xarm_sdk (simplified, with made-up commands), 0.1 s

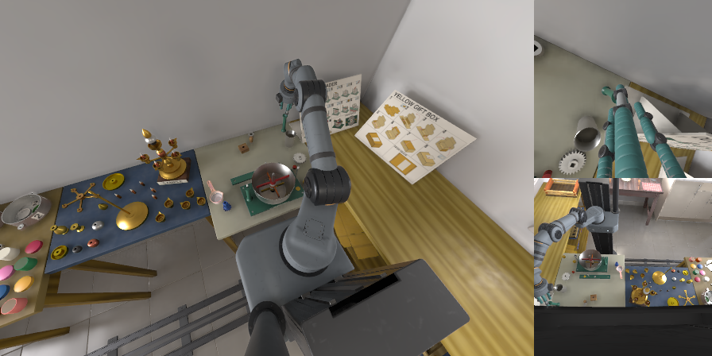R 773 -285 169, 38 -15 -91, 86 -30 41, 43. Base. Head -22 58. Camera 4 143 823, 49 -20 -85, -37 -93 0
arm.set_servo_cartesian([772.9, -284.6, 168.6, 155.8, 1.0, 70.2])
arm.set_gripper_position(285)
base.move(0.0, 0.0, 0.0)
head.move(-22.0, 57.9)

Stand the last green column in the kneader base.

arm.set_servo_cartesian([773.7, -284.0, 167.2, 155.8, 0.9, 70.2])
base.move(0.0, 0.2, 0.0)
head.move(-21.8, 57.8)
